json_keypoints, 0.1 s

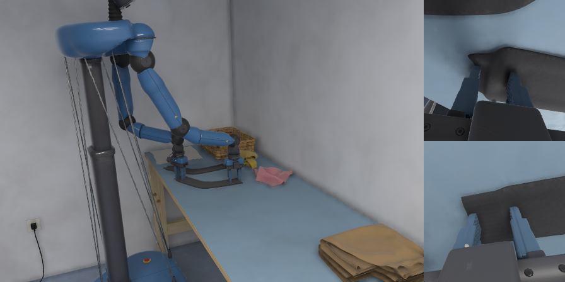R 532 -208 15, 0 0 -100, -98 19 0, 42. L 293 -3 14, 0 -1 -100, 39 -92 1, 38. Base. Camera -389 -1885 788, 41 87 -28, 90 -44 -5
{"right": {"points": [531.5, -209.0, 134.9, 562.3, -214.3, 15.0, 501.4, -202.5, 14.9]}, "left": {"points": [293.0, -2.1, 134.3, 304.7, -29.4, 14.5, 282.2, 23.8, 14.1]}, "base": [0.0, 0.0, 0.000]}

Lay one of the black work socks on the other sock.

{"right": {"points": [527.0, -208.1, 133.5, 552.7, -212.6, 13.6, 501.7, -202.6, 13.5]}, "left": {"points": [294.7, -6.8, 133.0, 305.3, -30.7, 13.0, 284.8, 17.7, 13.1]}}
